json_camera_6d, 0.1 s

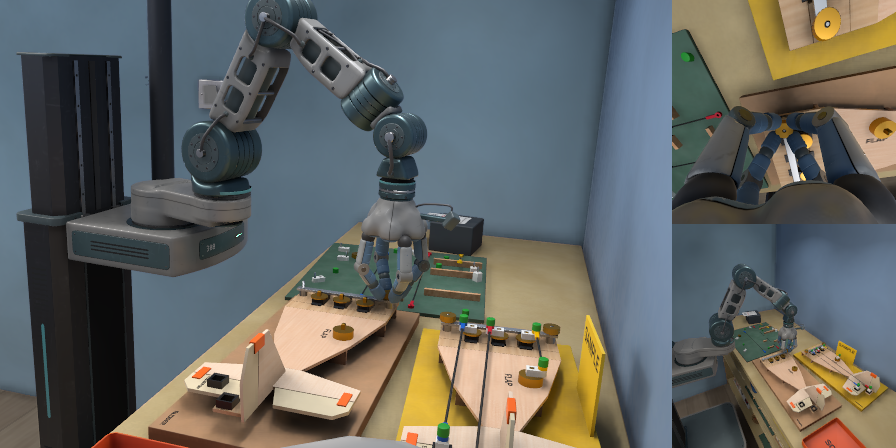R 93 111 1125, -4 97 24, -96 3 -29, 18, tips 0 -18 157, 18 0 157, 0 19 157, -18 0 158. Base. Camera 1254, 4 -97 -24
{"arm": {"position": [0.093, 0.111, 1.125], "rotation": [0.287, 0.241, -0.927, -0.957, 0.032, -0.288], "gripper": 0.018, "thumb": [0.000, -0.018, 0.157], "index": [0.018, 0.000, 0.157], "middle": [0.000, 0.019, 0.157], "ring": [-0.018, 0.000, 0.158]}, "base": [0.000, 0.000, 0.000]}

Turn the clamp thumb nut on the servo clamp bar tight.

{"arm": {"position": [0.092, 0.111, 1.125], "rotation": [-0.179, 0.229, -0.957, -0.983, -0.079, 0.165], "gripper": 0.003, "thumb": [0.000, -0.012, 0.154], "index": [0.005, 0.000, 0.151], "middle": [0.000, 0.007, 0.151], "ring": [-0.005, 0.000, 0.151]}, "base": [0.000, 0.000, 0.000]}
